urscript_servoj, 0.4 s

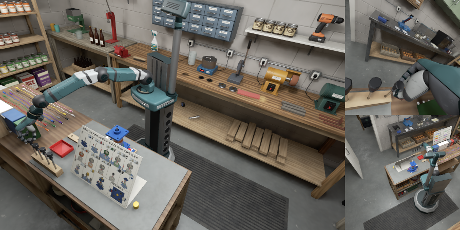R joints 5 67 42 33 18, 856 -46 184, 6 18 -98, 95 -33 0, 14, tips 15 26 125, 15 66 126, 7 43 75. Torso joints 675. Base. Camera 857 1003 1008, -60 -52 -61, -70 70 9
servoj([0.0889, 1.1624, 0.7313, 0.5802, 0.3067])
rq_move(219)
set_thumb([0.015, 0.026, 0.125])
set_index([0.015, 0.066, 0.126])
set_middle([0.007, 0.043, 0.075])
set_torso([0.675])
set_base([0.000, 0.000, 0.0000])

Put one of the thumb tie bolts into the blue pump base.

servoj([0.0903, 1.1440, 0.7337, 0.5960, 0.3057])
rq_move(255)
set_thumb([0.016, 0.038, 0.121])
set_index([0.016, 0.054, 0.123])
set_middle([0.007, 0.043, 0.070])
